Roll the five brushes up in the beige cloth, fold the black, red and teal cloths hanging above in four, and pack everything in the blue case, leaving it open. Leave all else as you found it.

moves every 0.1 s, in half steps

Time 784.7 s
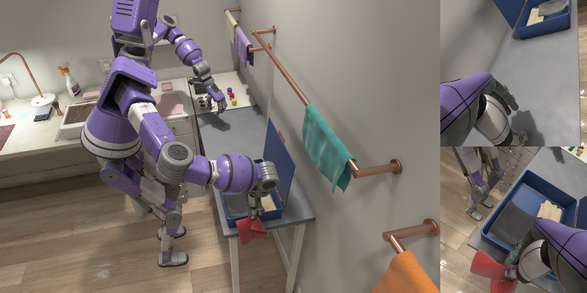C541 R515737422497592460481539590000t515538625i522551626m503552626r488547622e459656409 L480734588490599508422487561036t515479625i521428625m504428625r488427622e423644645

R494510523492498497500
R494508523494500500500
R496508524494500500500e508496503
R494508523494500500500
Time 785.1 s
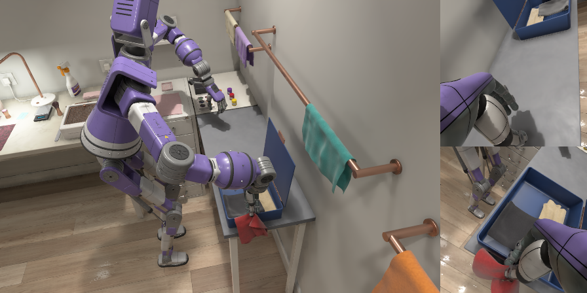C541 R514739427498590456481543588000t515538625i522551626m503552626r488547622e459656409 L480734588490599508422487561036t515479625i521428625m504428625r488427622e423644645

R496506524494500498500
R494506523494500498500
R494506523494498500500
R494506523
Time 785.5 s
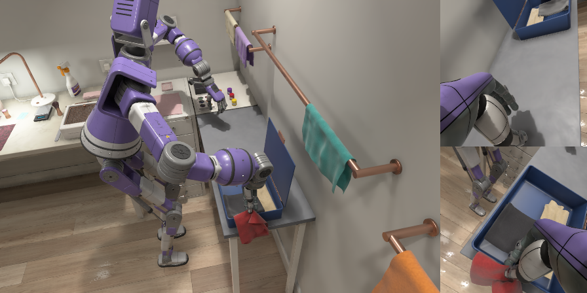C541 R513740431499588452481547586000t515538625i522551626m503552626r488547622e460656409 L480734588490599508422487561036t515479625i521428625m504428625r488427622e423644645

R494504523498500499500
R494504523496500499500
R494504523
R495504526496500499500
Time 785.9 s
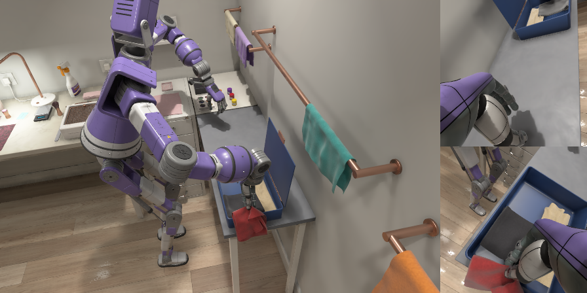C541 R512741436499587450481549585000t515538625i522551626m503552626r488547622e461657410 L480734588490599508422487561036t515479625i521428625m504428625r488427622e423644645

R493502525
R494502523497500501500
R494502523497498501500
R496504524496498499500
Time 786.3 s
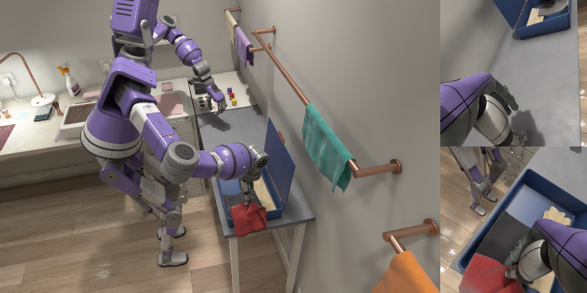C541 R511741441500585448480551584000t515538625i522551626m503552626r488547622e462658411 L480734588490599508422487561036t515479625i521428625m504428625r488427622e423644645

R494502521496500499500
R496502518
R498500512
R499502508
